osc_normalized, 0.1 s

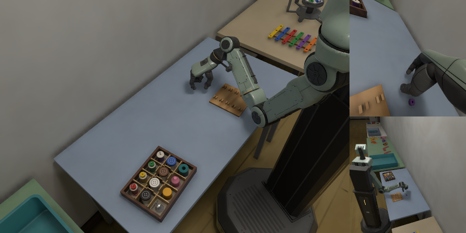R 202 -504 56, 1 1 -100, 92 -40 0, 22, tips 19 28 148, 20 85 150, 8 52 89, -13 48 79. Base. Camera 713 352 1025, -25 -59 -77, -90 43 -4

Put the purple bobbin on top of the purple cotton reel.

[-0.100, -0.070, -0.017, 0.000, 0.000, 0.000, 0.63, 0.000, 0.000, 0.000, 0.000, 0.000, 0.000, 0.000, 0.000, 0.000, 0.000, 0.000, 0.000, 0.000, 0.000, 0.000]
